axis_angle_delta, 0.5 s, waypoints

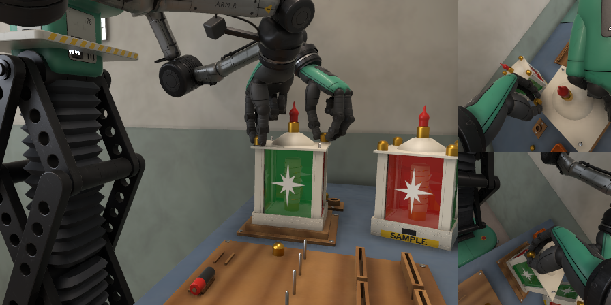R 372 27 974, 1 4 -100, -45 89 3, 14, tips 15 31 124, 23 61 125, 6 60 125, -9 41 58, -22 39 53. L 476 130 975, -3 -1 -100, -91 41 3, 14, tips 16 -32 125, 24 -61 125, 6 -61 125, -10 -41 58, -22 -41 53. Base. Camera 523 -604 1028, -31 94 -13, 95 31 0

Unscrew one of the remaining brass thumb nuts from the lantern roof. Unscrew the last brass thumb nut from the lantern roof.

right position: -0.1 0.0 0.0; rotation: 0.01 0.00 -1.00 69.1; gripper: 1.8; thumb: 0.0 0.0 -0.1; index: 0.0 0.3 0.0; middle: 0.0 0.2 0.0; ring: 0.0 0.0 0.2; little: 0.1 0.0 0.2
left position: 0.0 0.1 0.1; rotation: 0.02 0.03 -1.00 69.4; gripper: 1.9; thumb: 0.0 0.2 -0.1; index: 0.0 -0.2 0.0; middle: 0.0 -0.3 0.0; ring: 0.0 0.1 0.2; little: 0.1 0.1 0.3
base: 0.0 0.0 0.0
